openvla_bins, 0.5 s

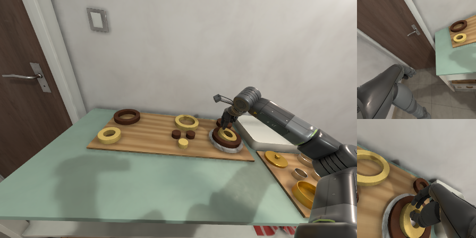R 240 36 644, -12 84 52, 24 -49 84, 13, tips 15 33 124, 24 61 125, 6 61 125, -10 40 66, -21 39 60. L -444 38 -34, -11 84 52, 52 50 -69, 96, tips 15 12 123, 21 -106 124, 4 -106 125, -13 -107 122, -28 -104 102. Base. Head -32 21. Camera 443, 12 -85 -52

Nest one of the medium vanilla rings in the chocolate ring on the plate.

127 135 135 128 128 126 35 128 128 128 128 128 128 128 128 128 128 128 128 128 128 128 128 128 128 128 128 128 255 128 128 128 128 128 128 128 128 128 128 128 128 128 128 128 128 128 128 128 128
